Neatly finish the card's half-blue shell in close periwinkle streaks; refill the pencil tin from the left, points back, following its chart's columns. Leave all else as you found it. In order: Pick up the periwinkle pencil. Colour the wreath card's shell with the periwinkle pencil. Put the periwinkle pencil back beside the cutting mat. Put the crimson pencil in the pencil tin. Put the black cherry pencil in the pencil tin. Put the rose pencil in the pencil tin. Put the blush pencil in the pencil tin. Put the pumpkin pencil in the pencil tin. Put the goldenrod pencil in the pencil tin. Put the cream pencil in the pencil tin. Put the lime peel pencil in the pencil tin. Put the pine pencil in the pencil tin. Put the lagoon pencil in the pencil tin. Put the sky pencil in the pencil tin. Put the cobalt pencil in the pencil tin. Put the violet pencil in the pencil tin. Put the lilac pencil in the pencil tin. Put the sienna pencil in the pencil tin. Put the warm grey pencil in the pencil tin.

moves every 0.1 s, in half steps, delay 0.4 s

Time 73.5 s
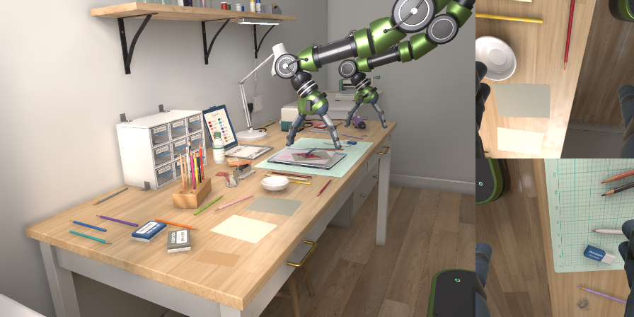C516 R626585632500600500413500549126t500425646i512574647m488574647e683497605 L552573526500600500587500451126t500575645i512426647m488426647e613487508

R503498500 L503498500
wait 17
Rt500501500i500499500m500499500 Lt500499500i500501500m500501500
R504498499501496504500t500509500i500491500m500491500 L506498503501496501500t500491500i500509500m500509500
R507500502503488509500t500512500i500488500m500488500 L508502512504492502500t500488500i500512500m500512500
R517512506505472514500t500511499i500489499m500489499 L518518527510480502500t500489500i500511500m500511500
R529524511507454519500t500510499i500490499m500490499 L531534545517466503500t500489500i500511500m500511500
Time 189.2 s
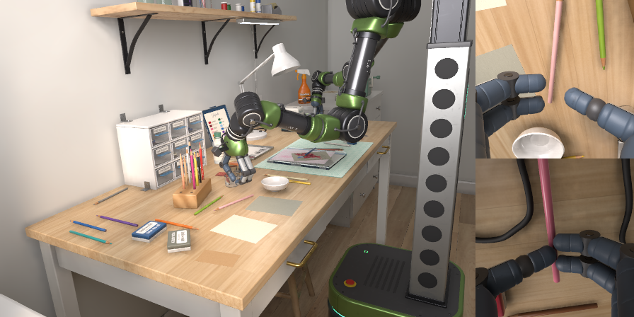C516 R607607781506599510550488586000t500493629i512508630m488508631e638538708 L493598515500600500435500576016t500518629i512484630m488484630e580564538

R549454470556502455500
R532460426553502457500
R517464387550502463500
R501470356543500473500
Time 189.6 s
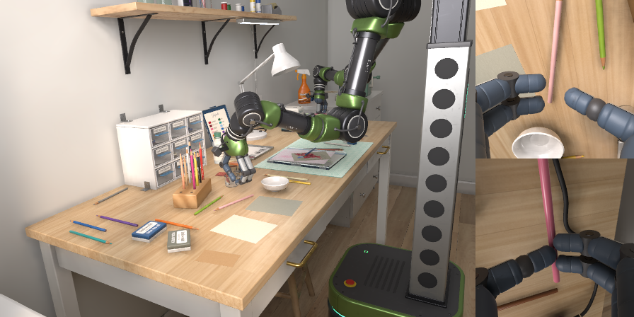C516 R618599790522592533546461580000t500493629i512508630m488508631e640544701 L493598515500600500435500576016t500518629i512484630m488484630e580564538

R487474338534498484500
R473480332524496496500
R465486329515494507500
R458490331508492517500
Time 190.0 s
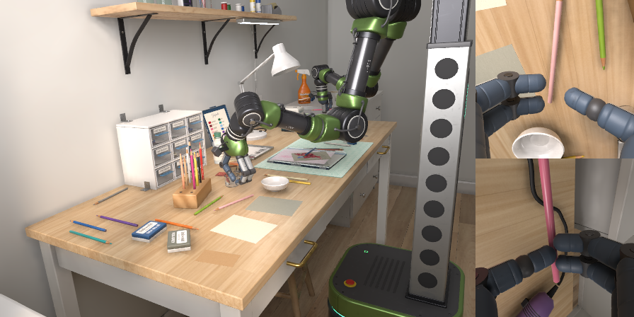C516 R623592778541571557534430563000t500492629i512508630m488508631e642559677 L493598515500600500435500576016t500518629i512484630m488484630e580564538

R452494330502492523500
R448496332495490530500
R443498333489488532500
R439498337484488535500
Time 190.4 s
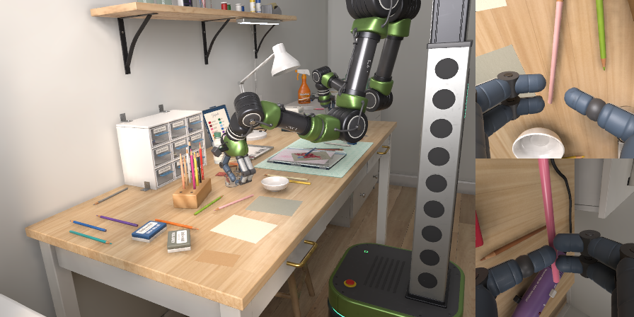C516 R619588751541561568531421553000t500492629i512508630m488508631e651566653 L493598515500600500435500576016t500518629i512484630m488484630e580564538

R436498340478488538500 L503498500
R432500341474488539500
R428500343468488539500
R425502345464488537500
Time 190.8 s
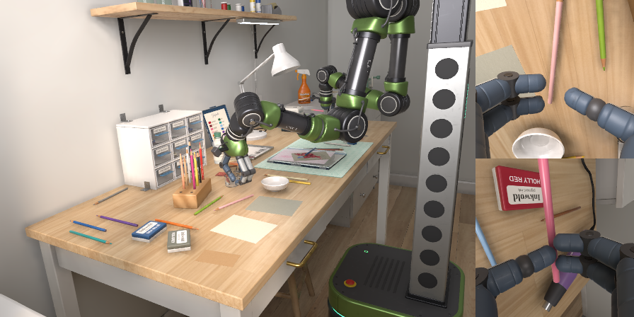C516 R610587724527567569540427556000t500492629i512508630m488508631e663567639 L493598515500600500435500576016t500518629i512484630m488484630e580564538

R420502347460490533500
R416504351457492527500
R412504352454492521500
R406504355453494514500
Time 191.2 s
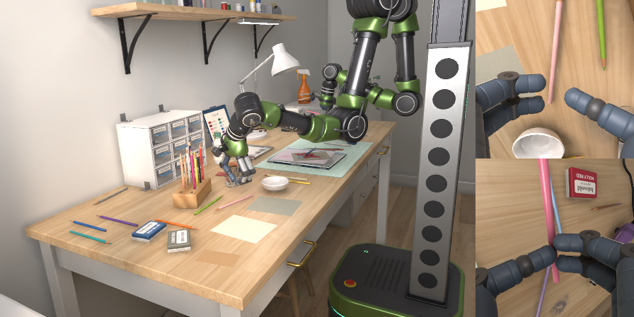C516 R598587698507580560549445567000t500492629i512508630m488508631e672565635 L493598515500600500435500576016t500518629i512484630m488484630e580564538

R400504357452494507500
R395506360453496500500
R387506364456498495500
R382506370462498489500
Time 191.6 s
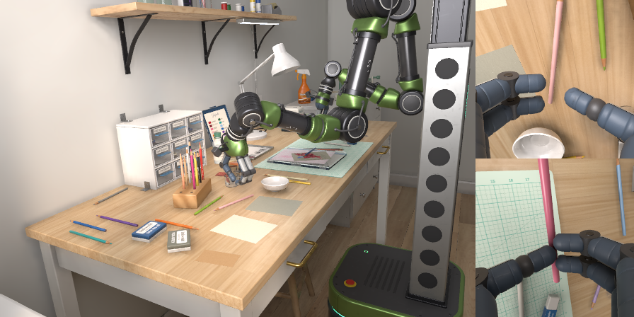C516 R584588673492591540553470579000t500492629i512508630m488508631e672566639 L493598515500600500435500576016t500518629i512484630m488484630e580564538

R376506375465498486500
R367508383472498485500
R361510395475500485500
R352512411482500490500
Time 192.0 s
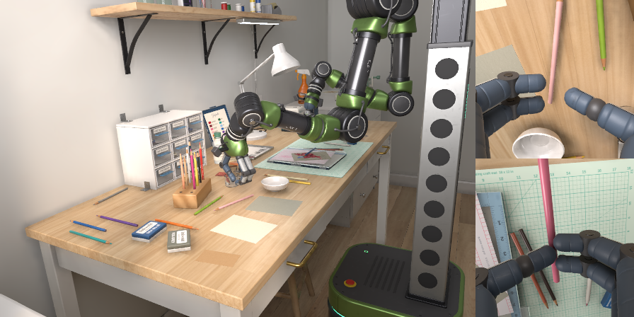C516 R567589650492598517552489585000t500492629i512508630m488508631e656567644 L493598515500600500435500576016t500518629i512484630m488484630e580564538

R348514430487500493500
R341518458
R343524486
R358532519
